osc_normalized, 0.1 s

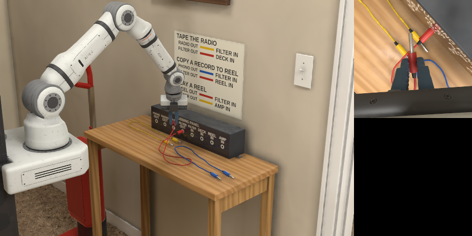R 672 112 113, 14 22 -97, 83 -56 0, 12. Camera -571 -1616 879, 56 76 -33, 81 -59 0

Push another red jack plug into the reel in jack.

[0.014, -0.084, 0.001, 0.001, 0.001, -0.122, 0.99]
